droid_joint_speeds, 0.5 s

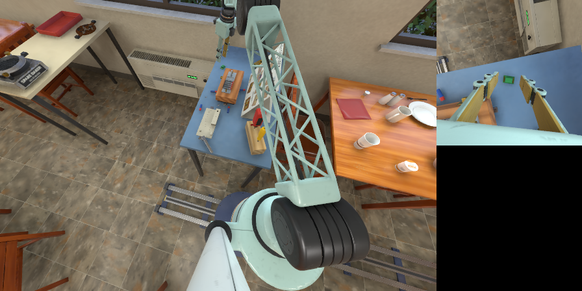R joints -11 74 36 6 65 -50, 1122 254 90, 6 11 -99, 86 -52 -1, 66. Torso joints 235. Base. Camera 42 214 792, 43 3 -90, 6 -100 0

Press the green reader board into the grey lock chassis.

[0.00, 0.03, -0.01, 0.00, -0.02, 0.00, 0.62, 0.000, 0.000, 0.000, 0.000]
